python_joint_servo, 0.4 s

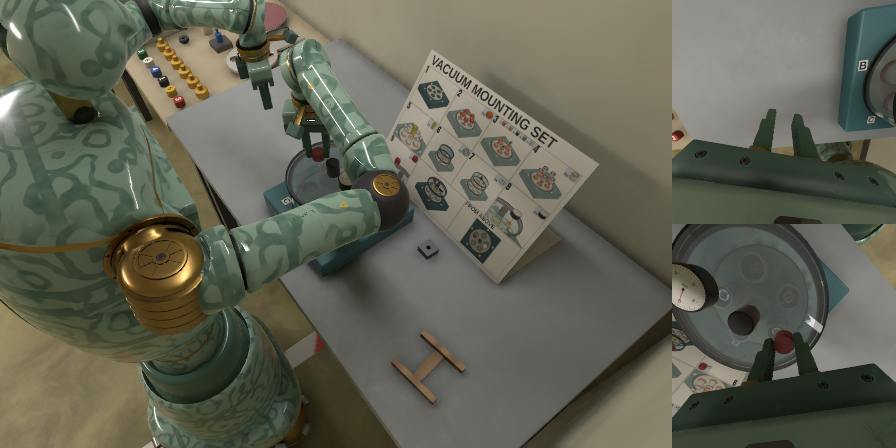R joints 90 9 -77 97 -145 129 168, 438 14 160, 1 0 -100, -78 63 -1, 27. L joints 87 52 -72 120 131 -126 91, 430 225 165, 1 0 -100, -33 -95 -1, 23. Torso joints 296. Base. Camera 122 -597 842, 29 51 -81, 83 -56 -6
right.servo_j([1.564, 0.164, -1.342, 1.692, -2.527, 2.244, 2.933])
right.gripper.move(0.027)
left.servo_j([1.514, 0.912, -1.251, 2.091, 2.294, -2.197, 1.595])
left.gripper.move(0.023)
torso.move(0.296)
base.move(0.000, 0.000, 0.000)

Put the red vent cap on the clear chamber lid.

right.servo_j([1.561, 0.163, -1.347, 1.690, -2.525, 2.242, 2.928])
right.gripper.move(0.038)
left.servo_j([1.515, 0.912, -1.251, 2.091, 2.294, -2.197, 1.595])
